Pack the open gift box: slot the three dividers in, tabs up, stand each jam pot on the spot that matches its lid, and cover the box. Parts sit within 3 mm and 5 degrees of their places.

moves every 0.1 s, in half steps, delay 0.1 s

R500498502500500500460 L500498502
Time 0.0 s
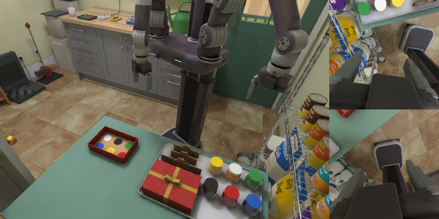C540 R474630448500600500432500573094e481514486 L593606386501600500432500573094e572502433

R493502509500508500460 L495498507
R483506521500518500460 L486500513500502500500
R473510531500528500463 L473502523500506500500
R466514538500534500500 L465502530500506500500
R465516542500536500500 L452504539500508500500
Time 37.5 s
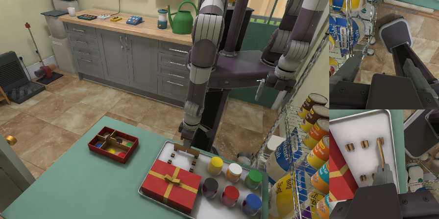C540 R530669386501600499541500591002e532542396 L615620407500600500408500540094e626500434

R494430502500494500500
R484432502501488502500
R464452505503478500500
R445476507502468499500
R435492507500464500500
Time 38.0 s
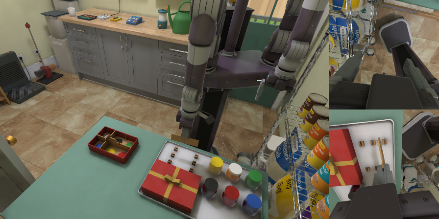C540 R522654386501600500526500597002e526528397 L615620407500600500408500540094e626500434

R435498510500464500500e448498505
R435502510501464502500e450502508
R435502510500464503500e454506513 Le501502504
R433500508498462501500e455504514
R432498507500464500500e459506519 Le496498495
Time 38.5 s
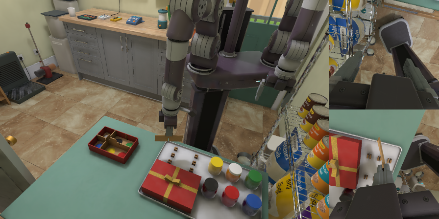C540 R504654388501600499492501600002e513529401 L615620407500600500408500540094e626500435

R431500505501464502500
R432500507501462502500
R432498507501462502500
R432498507498464501500
R432498507498464501500
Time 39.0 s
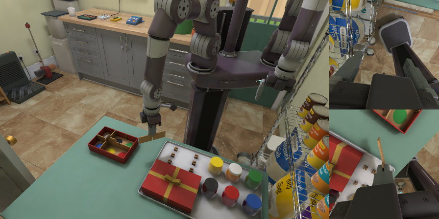C540 R485654389501600500459501591002e502531405 L615620407500600500408500540094e626500434

R432498507501464502500
R432500507501462502500
R432500507501462502500
R432498507500464503500
R432498507498464501500
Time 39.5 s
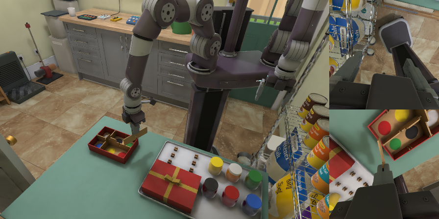C540 R466654391501600500431500572002e493535409 L615620407500600500408500540094e626500434

R434502506500464500500
R435508504501464502500
R444522505500464503500
R456536506498468501500
R475534504498478501500
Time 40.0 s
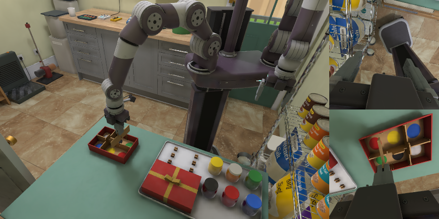C540 R450659392501600500411501546002e484544411 L615620407500600500408500540094e626500434

R491524502500490503500
R500512500
hold
hold
hold
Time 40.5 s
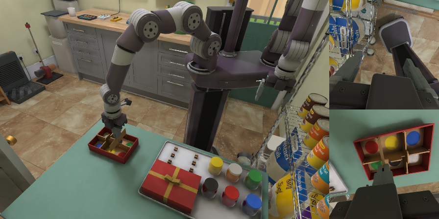C540 R449663392500600500409500542002e483547410 L615620407500600500408500540094e626500434

R501500502
R504502502500498500500
R505504504500496500500
R504506502
R503508500
R503506500
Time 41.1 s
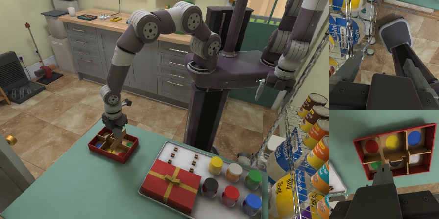C540 R450664392500600500408500540002e483549410 L615620407500600500408500540094e626500434

R501504502
R501502502
R501498502
hold
hold
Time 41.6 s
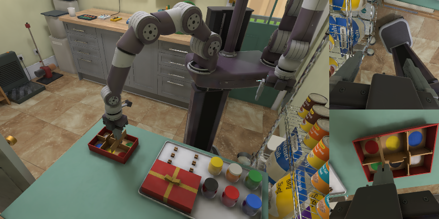C540 R450665392500600500408500540002e483549410 L615620407500600500408500540094e626500434

hold
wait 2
R501496502
R501494502
R501492502
hold
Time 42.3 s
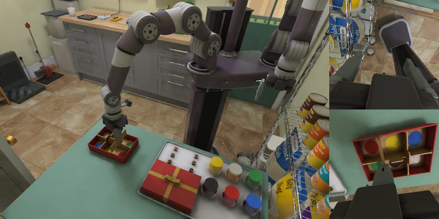C540 R449664392500600500408500540002e483548410 L615620407500600500408500540094e626500434

hold
R501500502
R501502502
R501504502
hold
R503504500
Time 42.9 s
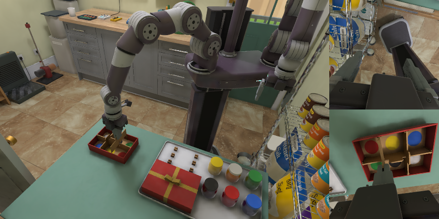C540 R449665392500600500408500540002e483549410 L615620407500600500408500540094e626500434

R503506500
hold
R501502502
R501502502
R501504502
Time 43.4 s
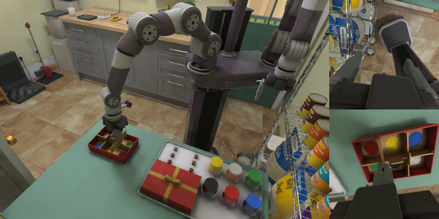C540 R449666392500600500408500540002e482550410 L615620407500600500408500540094e626500434

R503506500
R503508500
R501508502
R501508502
R501508502
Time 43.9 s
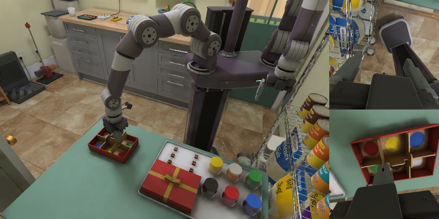C540 R449669392500600500408500540002e482552410 L615620407500600500408500540094e626500434

R501508502
R501508502
R501498502
R501494502
hold
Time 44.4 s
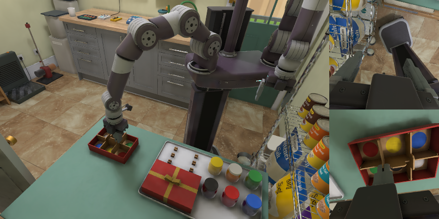C540 R449670392500600500408500540002e482553410 L615620407500600500408500540094e626500434

hold
hold
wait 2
R503496500
R503494500
R501494502
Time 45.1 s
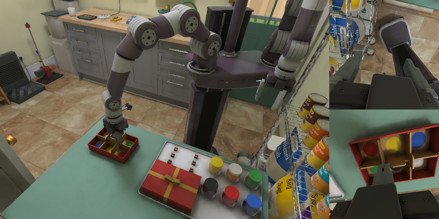C540 R449670392500600500408500540002e482553410 L615620407500600500408500540094e626500434

R501496502
R503500500
R503506500
R501508502
R501508502
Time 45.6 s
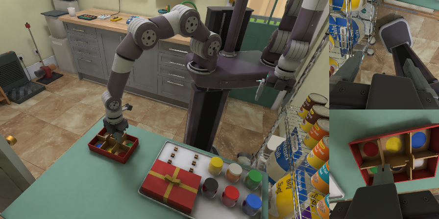C540 R450671392500600500408500540002e482554409 L615620407500600500408500540094e626500434

R501508502
R501508502
R501506502
R503506500
R503508500
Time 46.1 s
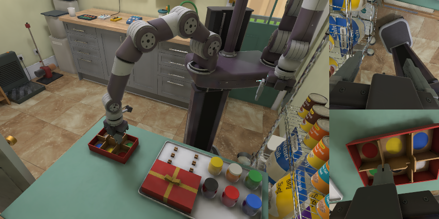C540 R450673392500600500408500540002e481556409 L615620407500600500408500540094e626500434

R501508502
hold
R501498502
hold
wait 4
R503498500500500500510
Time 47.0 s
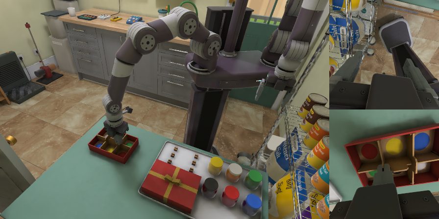C540 R449674392500600500408500540002e481557409 L615620407500600500408500540094e626500434

R506498501
R506498501
hold
R503496500
R503484500
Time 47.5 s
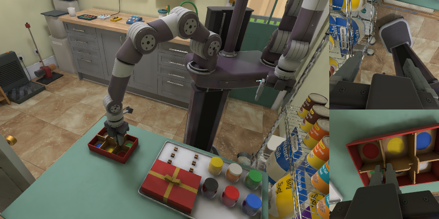C540 R450674392500600500408500540012e481557409 L615620407500600500408500540094e626500434

R503472500
R501466502
R501468502
R500478500
R501492502
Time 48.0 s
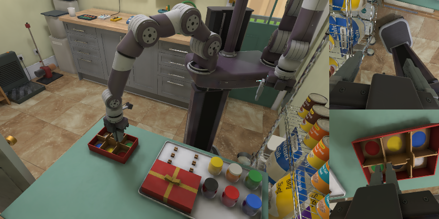C540 R450667392500600500408500540012e483551410 L615620407500600500408500540094e626500434

hold
hold
R509484498500498500540
R520470497500498500540
R545468490500500500540
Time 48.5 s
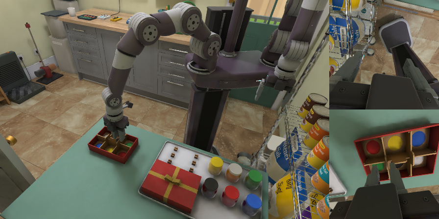C540 R452664391500600500408500539052e484548409 L615620407500600500408500540094e626500434

R571474484
R590484479
R600492476
R605496475
R605498475
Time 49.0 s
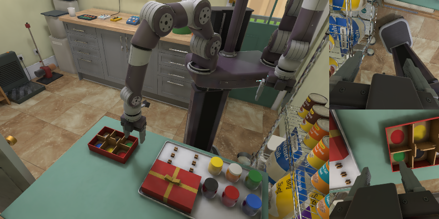C540 R475661385499600500408499540066e496539403 L615620407500600500408500540094e626500434

R605498475
R606498477
R607498476
R605500475
R605500475
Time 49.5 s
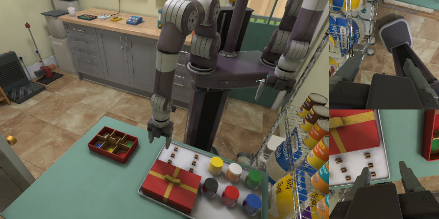C540 R503661378499600500408499540066e513536393 L615620407500600500408500540094e626500434

R605498475
R605498475
R605498475
R605498475
R605498475
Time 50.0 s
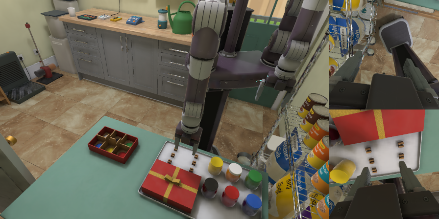C540 R531661371500600500408500540066e534536386 L615620407500600500408500540094e626500434

R605500475500500500500
R603502474
R591508478
R575514483
R547518489
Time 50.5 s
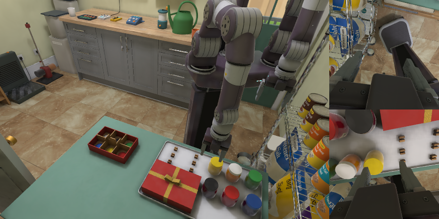C540 R556663365499600500408499540066e553539383 L616620407500600500408500540094e626500434

R525518496
R510510500
hold
hold
R503506498
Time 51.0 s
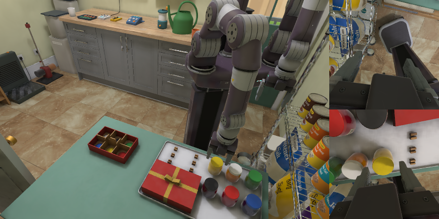C540 R559665364500600500408500540066e556541382 L615620407500600500408500540094e626500434

R504516495
R504522495
R502524499499502498500
R501520502
R500514503
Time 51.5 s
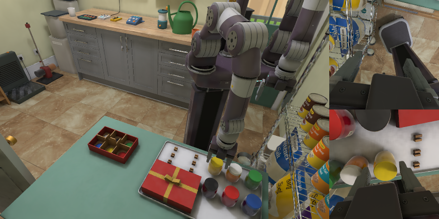C540 R560671363500600500409500540066e556546380 L615620407500600500408500540094e626500434

R500506503
hold
hold
R501498502500500500460
R501498502500500500460
R500498500498500501460
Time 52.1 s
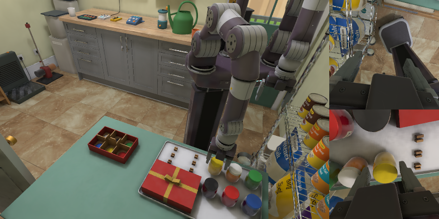C540 R559672363501600500409500540052e556547379 L615620407500600500408500540094e626500434

R500500500498500501490
R500498500500500500490
R500486500500500500490
R501468502
R501444504
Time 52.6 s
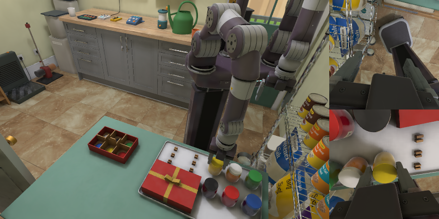C540 R559670362500600500409500540053e556545380 L615620407500600500408500540094e626500434

R496426505
R479418506
R457422510
R428448515
R405478520e433480518
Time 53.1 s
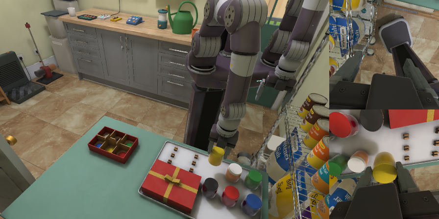C540 R553652364501600499408501540053e548528388 L616620407500600500408500540094e626500434

R391494523e427496513
R391498523e426500512
R393498524e425500514
R391498526 Le498498494
R391498526
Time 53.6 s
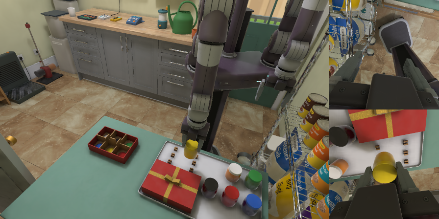C540 R524651370501600500408501540053e528528392 L615620407500600500408500540094e626500435

R391498523
R391498523
R390496524
R391496526
R391498523
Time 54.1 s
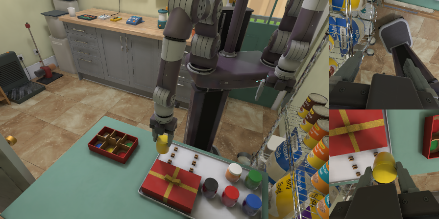C540 R494651375501600500408501540053e509530399 L615620407500600500408500540094e626500434

R391498523
R390498524
R391496523
R391496523
R390498524
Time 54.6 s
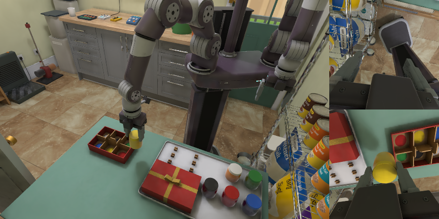C540 R465651381501600500408501540053e493535405 L615620407500600500408500540094e626500435

R391500523
R405502520498498501500
R422506517
R449510512
R473512508
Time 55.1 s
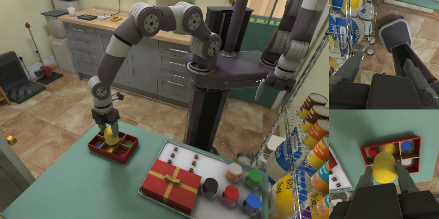C540 R440652386501600499408501539053e482545410 L615620407500600500408500540094e626500435

R492506503501500502500
hold
hold
R501496502
R501498502
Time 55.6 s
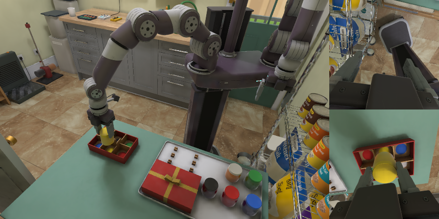C540 R438654387500600500408500539053e481547410 L615620407500600500408500540094e626500435

R501508502
R501518502
R501528502
R501534502
R501536502
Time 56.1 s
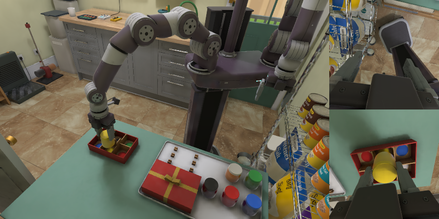C540 R438660387500600500408500540053e480552409 L615620407500600500408500540094e626500435

R504538502
R504536502
R501530502
R501520502
R501514502
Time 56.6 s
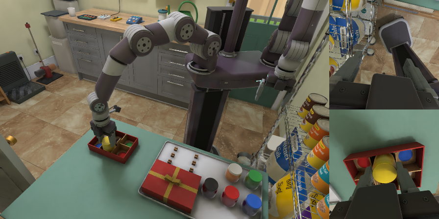C540 R438670387500600500408500540053e478560408 L615620407500600500408500540094e626500435

R504510502
R503504500
R501500502
hold
hold
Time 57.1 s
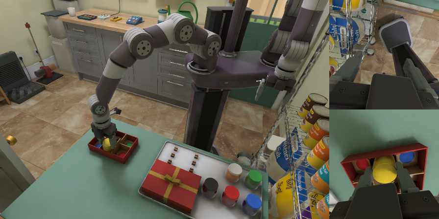C540 R438672387500600500408500540053e478561408 L615620407500600500408500540094e626500435

R501498502500500500500
hold
R501498502500500500513
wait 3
R503496500
R503482500
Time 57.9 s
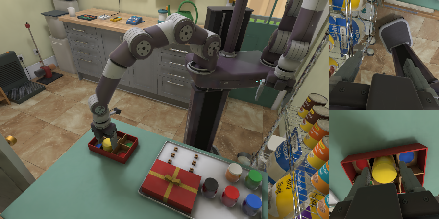C540 R438672387501600500408501540066e478561408 L615620407500600500408500540094e626500435

R507466500
R525452491
R549450482
R575464473
R593480464
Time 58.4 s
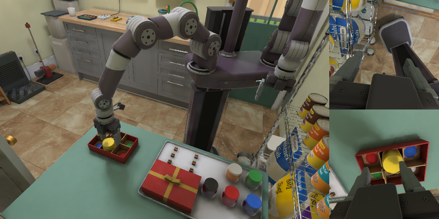C540 R448662383500600500408500540066e484549406 L615620408500600500408500540094e626500434

R598492460
R600498459
R601498460
R602498462
R602498462
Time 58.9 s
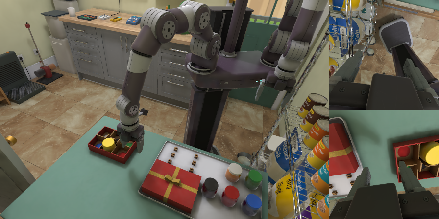C540 R474661372500600500408500540066e498543396 L615620407500600500408500540094e626500434

R599498462
R601498460
R601500460
R600498459500500500500
R601498460
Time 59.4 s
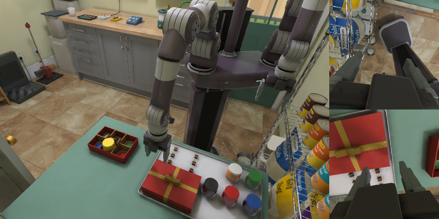C540 R500661360499600500408499540066e514540386 L615620407500600500408500540094e626500434

R601498460
R601500460
R601500460499502498500
R602500462
R601500460
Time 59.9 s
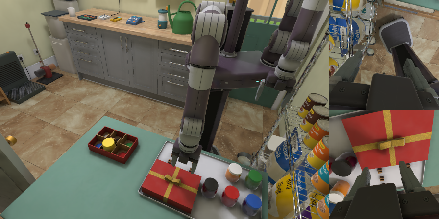C540 R527661349499600500409499540066e533541379 L615620407500600500408500540094e626500434

R598502460
R586508467
R569514475
R545516483
R524516492
